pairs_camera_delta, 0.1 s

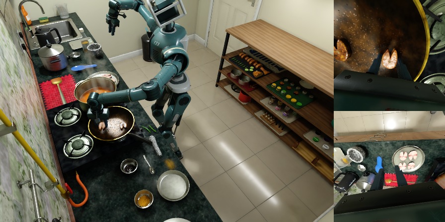R -417 -594 1650, -27 65 71, 62 68 -39, 30. L -379 83 1284, -2 69 73, -100 0 -2, 40. Base. Camera 1992, 0 -69 -72

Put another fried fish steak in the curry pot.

R: position x=-1 y=+0 z=+0 rotation rx=+0.1 ry=+0.0 rz=+0.0 | L: position x=+2 y=-12 z=-13 rotation rx=+0.1 ry=+0.5 rz=-0.4 grip=-2 | base forward=+0 left=+0 turn_left=+0.0
